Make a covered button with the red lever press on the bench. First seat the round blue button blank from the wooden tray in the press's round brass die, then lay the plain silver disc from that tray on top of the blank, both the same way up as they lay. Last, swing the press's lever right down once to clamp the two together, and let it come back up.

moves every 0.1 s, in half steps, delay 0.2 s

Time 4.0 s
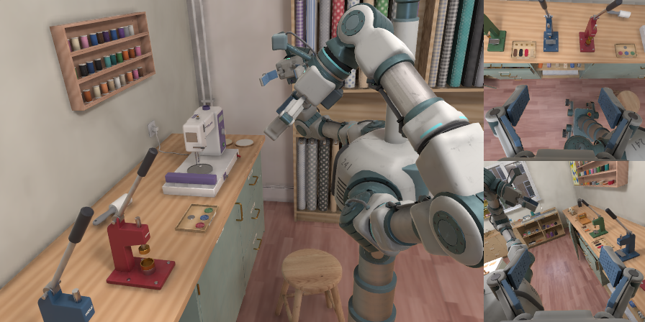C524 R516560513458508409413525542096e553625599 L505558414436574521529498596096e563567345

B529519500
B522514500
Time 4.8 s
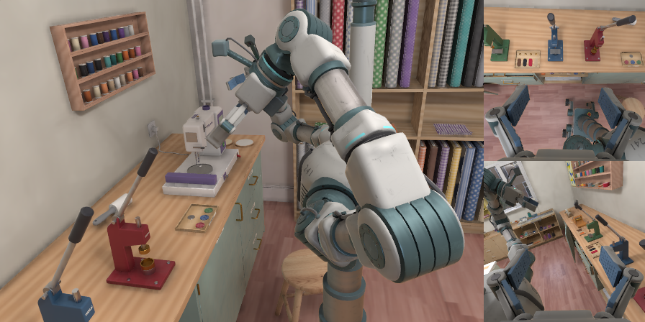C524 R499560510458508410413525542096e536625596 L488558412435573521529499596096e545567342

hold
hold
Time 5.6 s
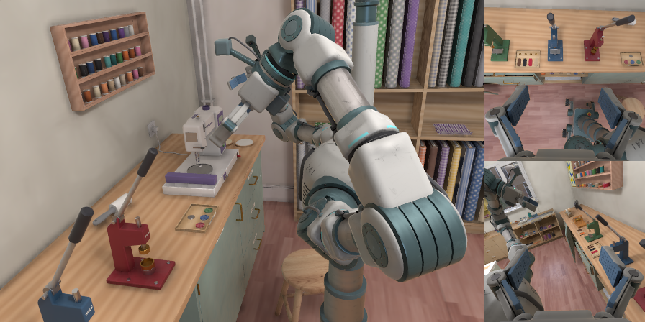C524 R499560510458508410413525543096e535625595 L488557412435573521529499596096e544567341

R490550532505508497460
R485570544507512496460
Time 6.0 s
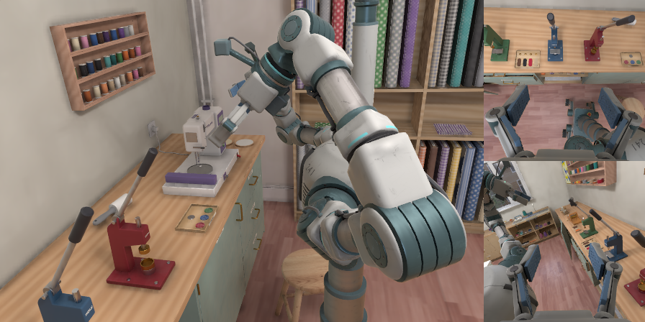C524 R496570516453512412416525548050e543633598 L488558412435573521529498596096e544567341

R479592556511516494500
R478590554511516494500
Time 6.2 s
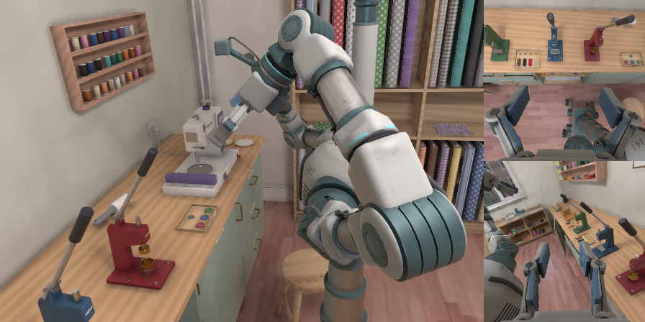C524 R494580523448516416419524554044e551639600 L488558412435573521529498596096e544567341

R477590555512516494500
R478590554513516495500
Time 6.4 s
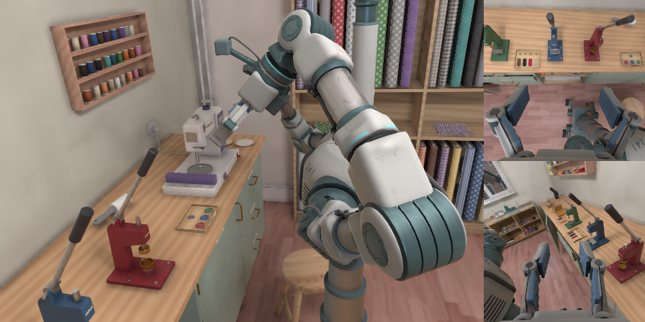C524 R492588527445519419422524558044e555642600 L488557412435573521529499596096e544567341

R479592556512516496500e561542491
R478590554511516494500
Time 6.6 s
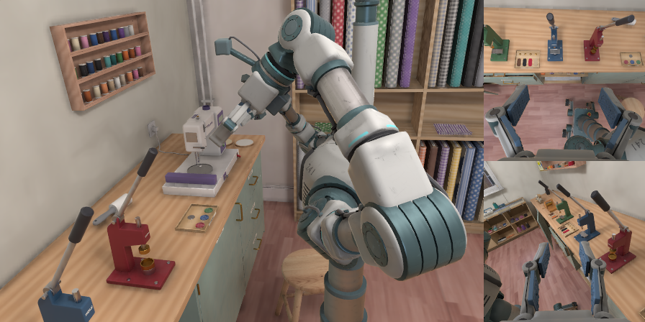C524 R488600535440524424427522565044e566648600 L488557412435573521529499596096e544567341

R477592555512516494500
R477592555512516494500
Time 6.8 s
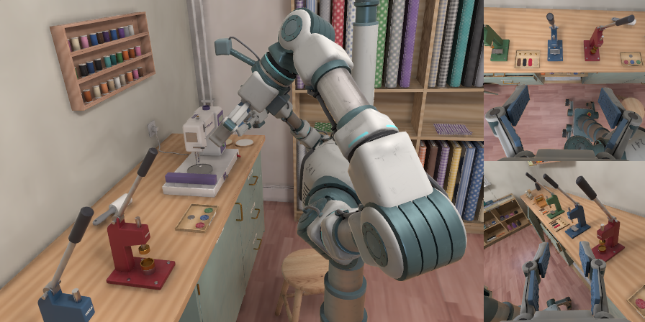C524 R486610541436527428431521569044e572653598 L488557412435573521529499596096e544568342

R478590554511516494500
R478592554511518494500
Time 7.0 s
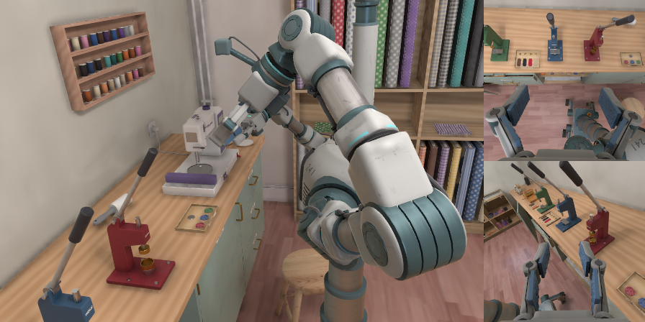C524 R483620547433532433436519574044e578656597 L488557412435573521529499596096e544567342

R479592556511518494500
R479590556512516494500
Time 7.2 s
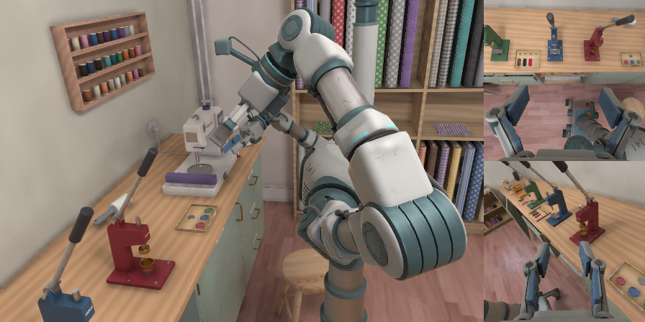C524 R480631553429535439441517579044e582659595 L488557412435573521529499596096e544567342

R478590554512516494500
R478590554512516496500
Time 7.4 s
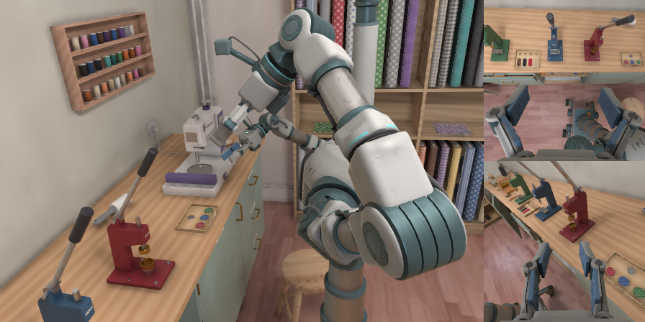C524 R478641559427539444446515583044e586661594 L488557412435573521529499596096e544567342

R478590554512516496500
R479592556511518494500e510524479
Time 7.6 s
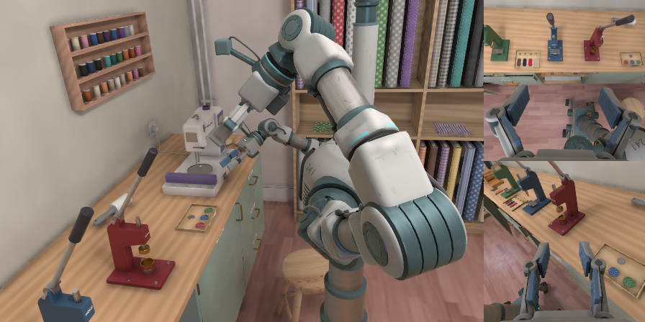C524 R475651565424542450451513586044e588663592 L488557412435573521529499596096e544567342

R480590553511518494500e503524480
R480590553512516494500e501522484
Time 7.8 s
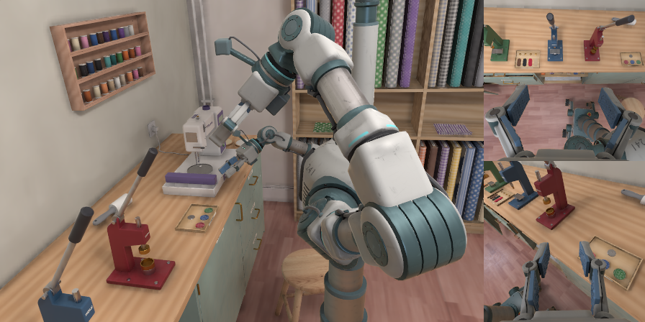C524 R473661571422545456456510589044e589666590 L488557412435573521529499596096e544567342

R479590556511516494500
R478588554511518494500
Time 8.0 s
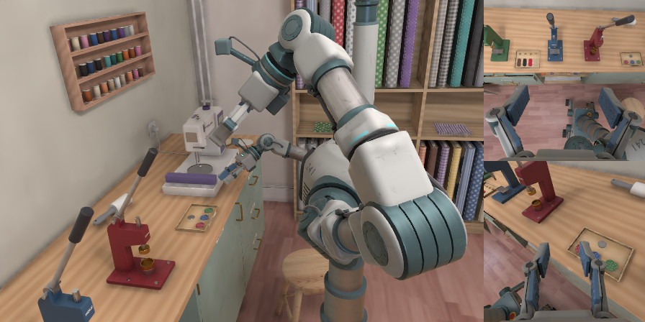C524 R470671577421549463461507592044e589668588 L488557412435573521529499596096e544567342

R477588548511516494500
R475586542510514497500
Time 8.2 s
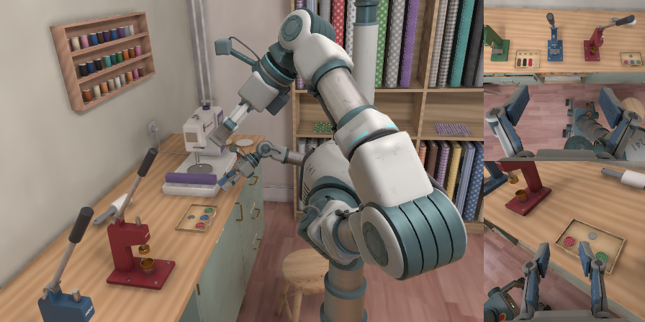C524 R468681583420551469467505594044e588671586 L488557412435573521529499596096e544567342

R474572527506510499500
R472558512504506498500
